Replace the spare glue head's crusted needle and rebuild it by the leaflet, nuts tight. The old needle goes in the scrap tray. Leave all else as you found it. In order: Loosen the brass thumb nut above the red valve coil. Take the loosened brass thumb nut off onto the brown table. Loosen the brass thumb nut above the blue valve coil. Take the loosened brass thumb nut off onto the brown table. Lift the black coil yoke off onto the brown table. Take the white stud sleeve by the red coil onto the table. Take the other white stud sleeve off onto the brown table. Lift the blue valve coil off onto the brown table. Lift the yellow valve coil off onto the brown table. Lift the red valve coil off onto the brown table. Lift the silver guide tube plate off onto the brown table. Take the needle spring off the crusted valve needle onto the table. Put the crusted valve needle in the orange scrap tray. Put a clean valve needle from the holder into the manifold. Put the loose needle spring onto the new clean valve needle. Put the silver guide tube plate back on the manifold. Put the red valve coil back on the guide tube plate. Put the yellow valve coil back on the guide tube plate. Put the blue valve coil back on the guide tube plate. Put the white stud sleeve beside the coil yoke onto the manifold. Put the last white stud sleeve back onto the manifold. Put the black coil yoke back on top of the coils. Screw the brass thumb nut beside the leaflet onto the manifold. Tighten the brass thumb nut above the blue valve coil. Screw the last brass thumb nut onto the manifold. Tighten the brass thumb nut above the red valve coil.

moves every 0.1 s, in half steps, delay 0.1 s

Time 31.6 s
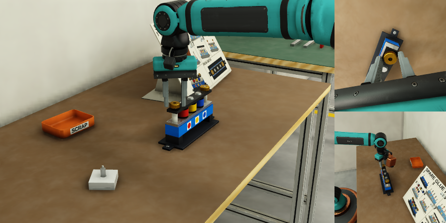C522 R505615538500600500400500504035

R502498497500642500500
R501498498500640500500
R501498498500640500500
R501498498500640500500
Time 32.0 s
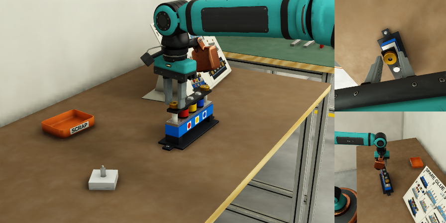C522 R506615538500600500434500575035

R501498498500640500500
R501498498500640500500
R501498498500638500500
R501498498500608500500
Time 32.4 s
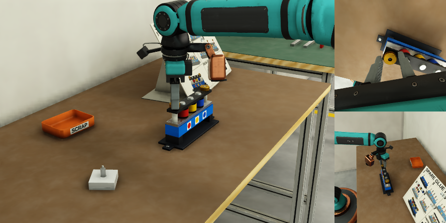C522 R505615538500600501518499598035

R501496498498568499465
R501496498497532500500
hold
hold
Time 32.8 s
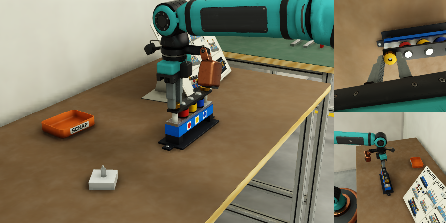C522 R505615538500600500548500588027

R501498498500496500500
R501498498500462500500
R501498498500418500500
R501498498500380500500
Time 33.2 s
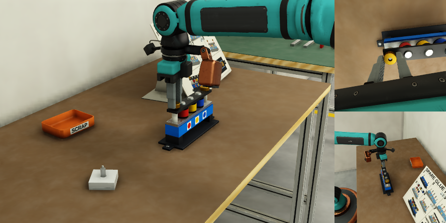C522 R505615538500600500539500592027

R503498500500362500500
R503498500500358500500
R503496500500358500500
R503498500500358500500
